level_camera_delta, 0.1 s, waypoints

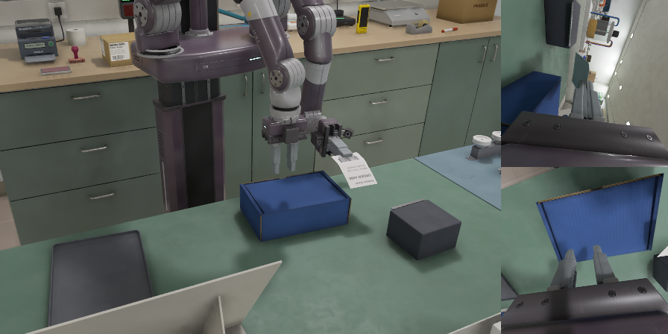R 82 526 1010, 1 100 0, 95 0 32, 31. L 251 545 1109, 33 10 -94, 3 -100 -9, 0. Base. Camera 689, 0 46 89, 100 -1 0

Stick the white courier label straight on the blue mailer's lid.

R502501492500499500500 L472501496496497498500 B500500500
